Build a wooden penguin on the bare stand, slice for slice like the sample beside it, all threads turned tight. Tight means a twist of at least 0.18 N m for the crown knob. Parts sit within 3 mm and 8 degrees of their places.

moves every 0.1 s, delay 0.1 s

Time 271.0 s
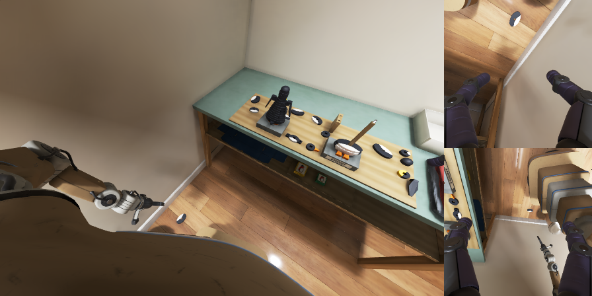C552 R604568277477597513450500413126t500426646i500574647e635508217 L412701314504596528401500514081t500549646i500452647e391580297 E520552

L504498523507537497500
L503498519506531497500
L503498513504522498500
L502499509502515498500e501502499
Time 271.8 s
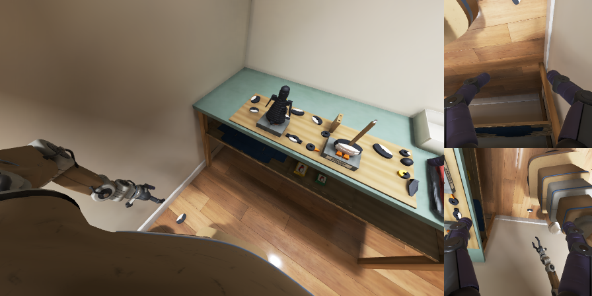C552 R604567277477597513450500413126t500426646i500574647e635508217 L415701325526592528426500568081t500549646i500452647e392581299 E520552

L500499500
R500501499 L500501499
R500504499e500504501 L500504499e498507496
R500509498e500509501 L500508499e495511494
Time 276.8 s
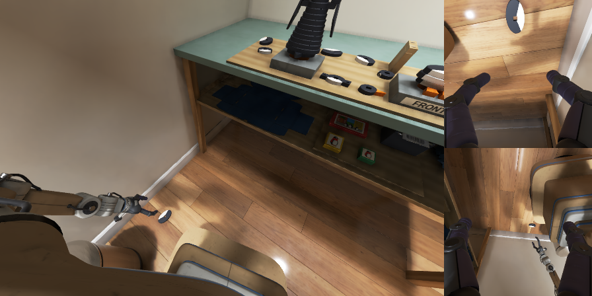C552 R598566262477597513450500413126t500426646i500574647e634509204 L410700310526592528427500568081t500549646i500452647e380581277 E520552

R500519500e502520503 L500519497e499521497
R500523500499500500500e502523503 L499523499e501525498
R500529499e503527504 L499528499500500500500e503529497
R500528500499500501500e503526505 L500524499e502526498
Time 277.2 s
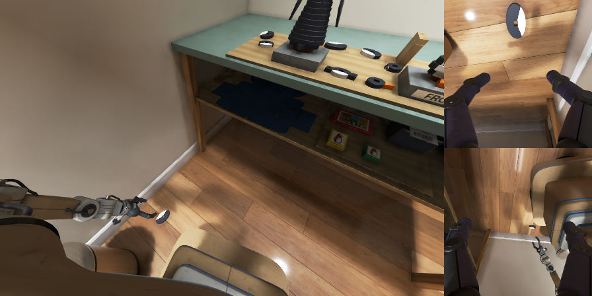C552 R598567260477597512450499413126t500426646i500574647e634510202 L409701307526592528427500568081t500549646i500452647e380582274 E520552

R501525501498500501500e503523507 L500520499e500521500
R501525501497500501500e502522509 L500519499e500520501
R501527502497500501500e503523509 L500520500e500521500
R501528502497500501500e503524510 L500520499e500522500
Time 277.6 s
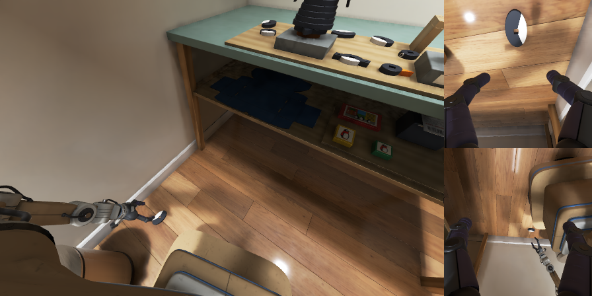C552 R597570257476597509450496413126t500426646i500574647e634510201 L407701303526592528427501568081t500549646i500452647e379582270 E520552

R500526502497500501500e503524509 L500519500500500500500e500520500
R500529501497500501500e503525510 L500520500e500522500
R501529501497500501500e503525509 L500520500e500522500
R501528501497500502500e503525510 L500520500e500522501
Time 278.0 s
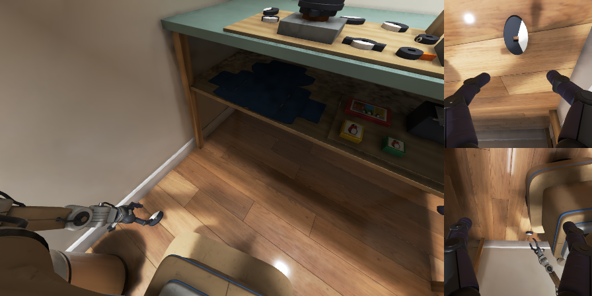C552 R596572255475597505450491414126t500426646i500574647e634511202 L406701300526593527427501568081t500549646i500452647e377582266 E520552

R501527501497500502500e503525510 L500520501e500522501
R501526501497500501500e503524510 L500518502e499520500
R500521501497500501500e502522509 L501513501501500500500e497517501
R500512500e501514507 L501507502e497510500
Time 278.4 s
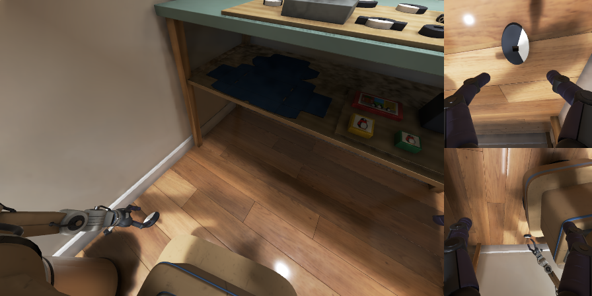C552 R595574251473596500451486414126t500426646i500574647e634512201 L405699296526593527427501568081t500549646i500452647e376581263 E520552

L501501502
L500499501501500499500
hold
hold
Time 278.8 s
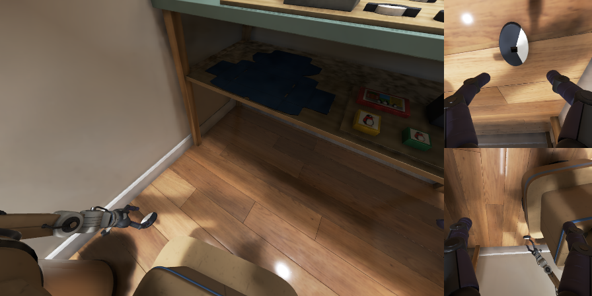C552 R594573250472596499451485414126t500426646i500574647e634511201 L405697296526592529427500568081t500549646i500452647e374579261 E520552

hold
L502509498500499500500t500498500i500501500
L503519497500498500500t500489500i500514499
L503526496500497501500t500495500i500504500
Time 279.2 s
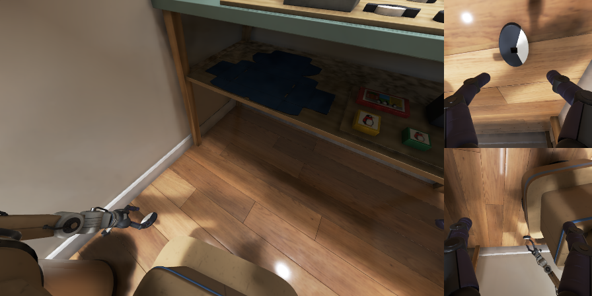C552 R594574250472596499451485414126t500426646i500574647e634511201 L405699296527592529426500568081t500549646i500452647e375581261 E520552

L502529497500497501500t500489500i500515499
L502524498t500502500i500497500
L501517499
L500508499
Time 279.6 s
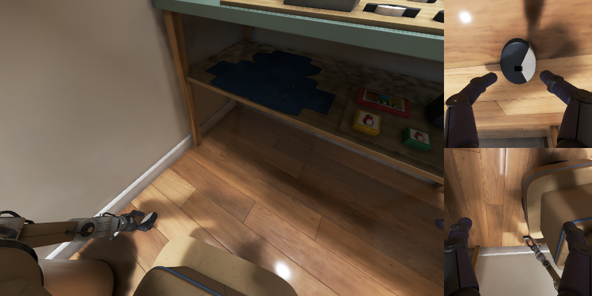C552 R594574250472596499451485414126t500426646i500574647e634511201 L406710295526592530424500565060t500539646i500463646e384591259 E520552

L500502500
hold
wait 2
L499500500
L499501501
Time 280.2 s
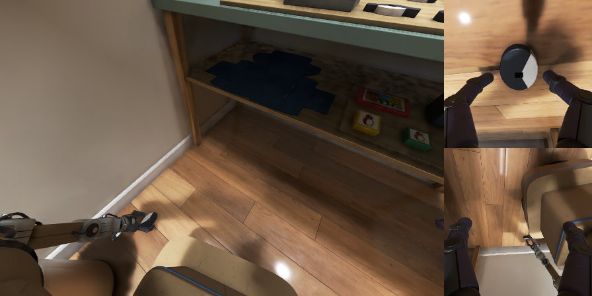C552 R594574250472596499451485414126t500426646i500574647e634511201 L406713295525592530424500565070t500544646i500457646e386593259 E520552

L500502501
L501502500
L500501500
L500501500
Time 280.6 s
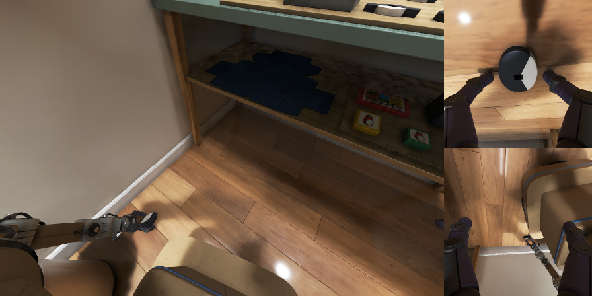C552 R594574250472596499451485414126t500426646i500574647e634511201 L406714295525592530424500565070t500544646i500457646e387594259 E520552

L500502500
L500499500
hold
hold
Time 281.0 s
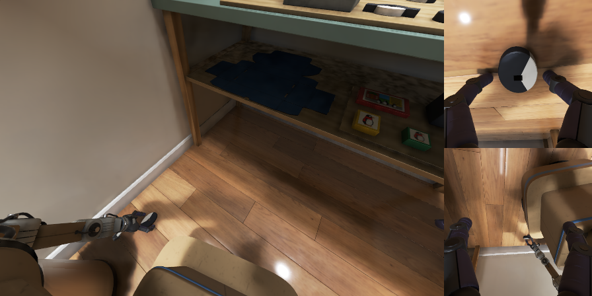C552 R594574250472596499451484414126t500426646i500574647e634511201 L406714295525592529424500565071t500544646i500456646e388595259 E520552

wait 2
Li500500501
Lt500494500i500506500
L500499500500499500500t500488500i500512500
L500500500t500488500
L500500499500500500500t500499500i500502500
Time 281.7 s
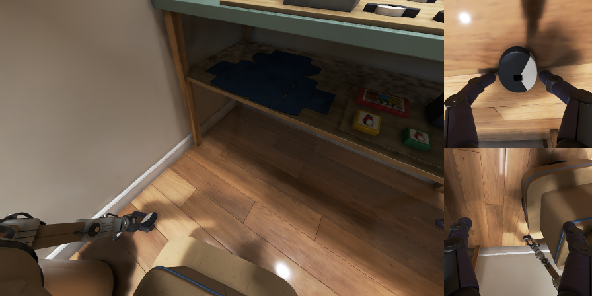C552 R594574250472596499451484414126t500426646i500574647e634511201 L406714295525592529424500565058t500536646i500462646e388595259 E520552

Lt500487497i500521496
Lt500474492i500540487
Lt500465486i500550477
Li500547478
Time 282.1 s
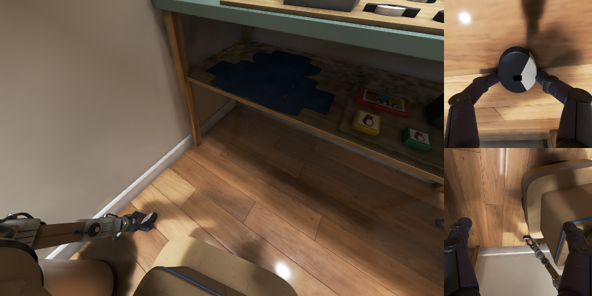C552 R594574250472596499451484414126t500426646i500574647e634511201 L406714295525592529424500565049t500532646i500467646e388595259 E520552

Lt500465486i500547478
Lt500467487i500546479
Lt500468488i500545480
Li500545481
Li500544481
Lt500469489i500544482
L500499500
L500495500
L500490500
L500482501
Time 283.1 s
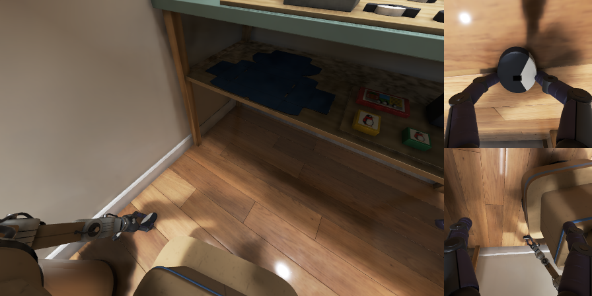C552 R594574250472596499451484414126t500426646i500574647e634511201 L406714295525592529424500565048t500531645i500467646e387594259 E520552

L500474500
L500463500
L500455500t500470489i500543482
L500453500
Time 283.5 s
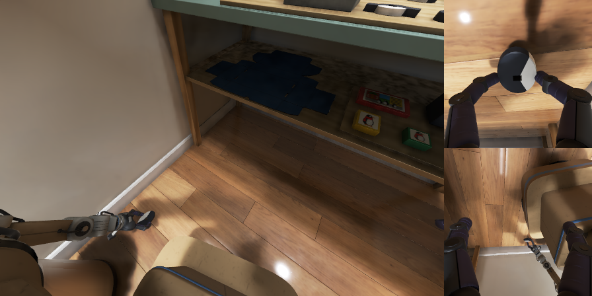C552 R594574250472596499451484414126t500426646i500574647e634511201 L406703295525592529424500565048t500531645i500467646e378585259 E520552

L500454500
L500461500
L500470500
L500483500
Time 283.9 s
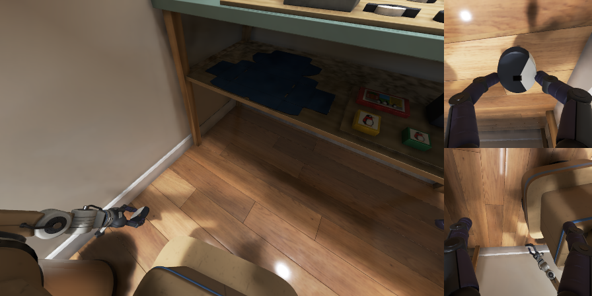C552 R594574250472596499451484414126t500426646i500574647e634511201 L406685295525592529424500565048t500531645i500467646e369568263 E520552

hold
hold
hold
L500498500
R500496499 L500496501
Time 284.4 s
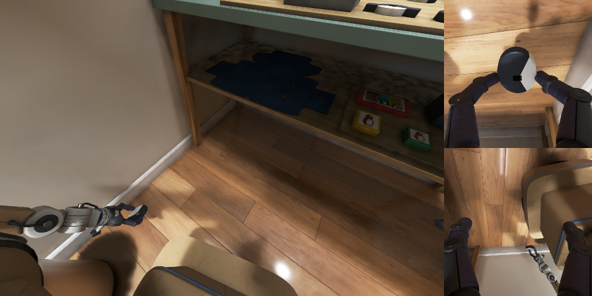C552 R594574250472596499451484414126t500426646i500574647e634511201 L406681295525592529424500565048t500531645i500467646e368564264 E520552

R500491499e499492500 L500491501e500494499
R500486499501500500500e498485500 L500486501e500489497
R500482499e498480500 L500482501501500500500e500485495
R500479499e497477500 L501479501e500483495
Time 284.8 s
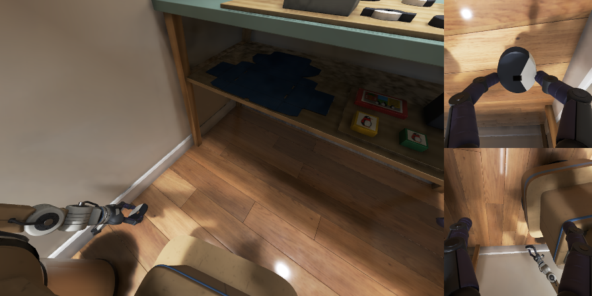C552 R595573251472596499451485414126t500426646i500574647e634511201 L406680296525592530424500565048t500531645i500467646e368564265 E520552

R500475499e496475501 L500474500e498478496
R500470499e496474501 L500470500e497474498
R500473499e497477501 L500474500e498477497
R500477499e497478501 L500477500e499481497
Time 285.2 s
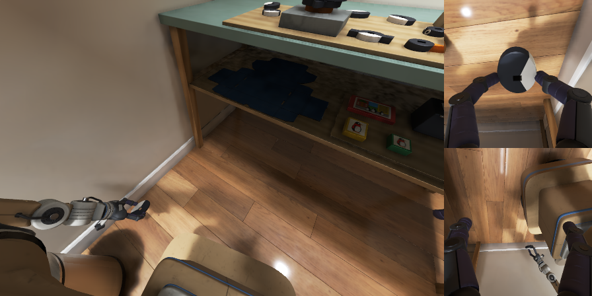C552 R596572255472596499451485414126t500426646i500574647e634511204 L408680300525592530424500565048t500531645i500467646e368564267 E520552

R500480500e498479501 L500479500e500483496
R500480500e498478501 L500479500e500482496
R500478499e498477500 L500477500e500481496
R500477499e497477500 L500477499e499480496
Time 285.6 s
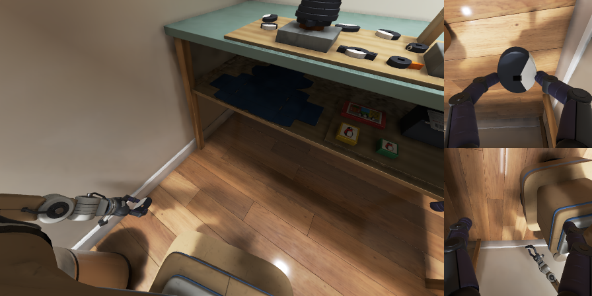C552 R597573258472596499451485414126t500426646i500574647e634510208 L409680304525592530424500565048t500531645i500467646e369565269 E520552

R500477499e497478500 L500477499e499481497
R500481499e498480500 L500481499e500484497
R500480499e498480501 L500480500e500483497
R500479499e498479501 L500479500e500482497
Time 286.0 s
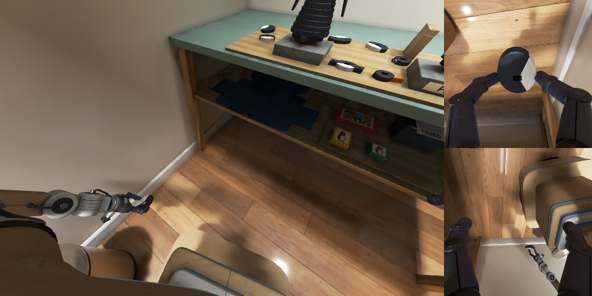C552 R598573261472596499451485414126t500426646i500574647e634510210 L410680307525592530424500565048t500531645i500467646e370566270 E520552

R500480499e498479501 L500479499e500482497
R500479499e498478501 L500478499e500481497
R500478499e498478501 L499477499e500481496
R500476499e497476501 L499476499e499479497
